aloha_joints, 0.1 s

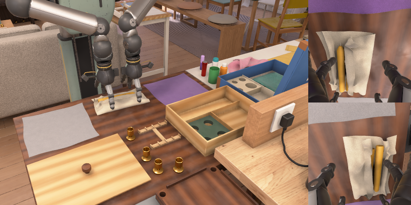R joints 104 24 -115 96 -69 11 -10, 539 -120 856, -1 0 -100, -99 15 1, 110, tips 0 -65 146, 23 103 129, 0 62 147, -23 102 130. L joints 106 4 -119 82 -63 19 -21, 559 3 856, 0 -1 -100, 99 -17 0, 104, tips 0 62 145, 23 -102 129, 0 -60 147, -23 -102 130. Torso joints 676. Base. Camera 1503 -515 1505, -70 46 -55, 55 83 0
[1.843, 0.073, -2.082, 1.433, -1.108, 0.330, -0.367, 0.83, 0.000, 0.062, 0.145, 0.023, -0.102, 0.129, 0.000, -0.060, 0.147, -0.023, -0.102, 0.130, 1.818, 0.411, -2.012, 1.677, -1.208, 0.195, -0.167, 0.87, 0.000, -0.065, 0.146, 0.023, 0.103, 0.129, 0.000, 0.062, 0.147, -0.023, 0.102, 0.130, 0.676, 0.000, 0.000, 0.000]

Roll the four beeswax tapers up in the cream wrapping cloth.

[1.844, 0.076, -2.077, 1.448, -1.110, 0.324, -0.357, 0.84, 0.000, 0.062, 0.145, 0.023, -0.103, 0.129, 0.000, -0.060, 0.147, -0.023, -0.102, 0.129, 1.817, 0.419, -2.006, 1.698, -1.211, 0.187, -0.145, 0.87, 0.000, -0.065, 0.145, 0.023, 0.102, 0.129, 0.000, 0.063, 0.147, -0.023, 0.103, 0.129, 0.676, 0.000, 0.000, 0.000]
